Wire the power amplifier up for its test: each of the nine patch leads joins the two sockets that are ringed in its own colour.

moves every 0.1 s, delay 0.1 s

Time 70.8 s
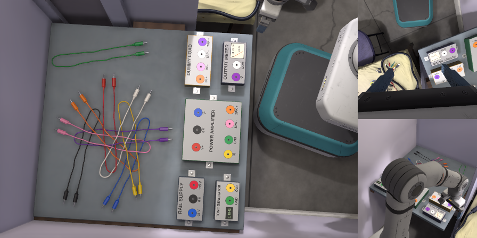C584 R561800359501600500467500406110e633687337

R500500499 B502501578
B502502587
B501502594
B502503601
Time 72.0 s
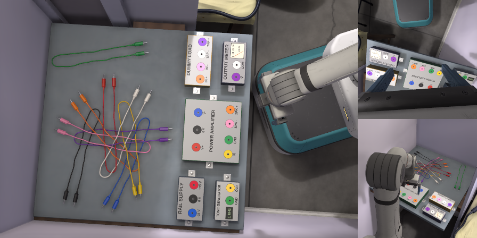C584 R562800291500600499534499406110e631687319

B499506589
B502510588
B503512580
B501508574
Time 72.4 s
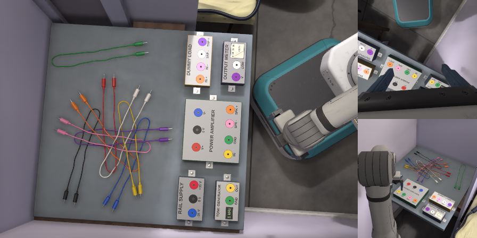C584 R572801268500600500553500415110e634687311

B502510574
B504513563
R499503493 B502510553
B502510548
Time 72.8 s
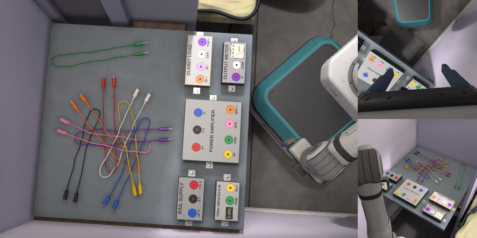C584 R582801253500600501567501425110e636687307

B503513537
R500502495 B501512527
B500511520
B502513508
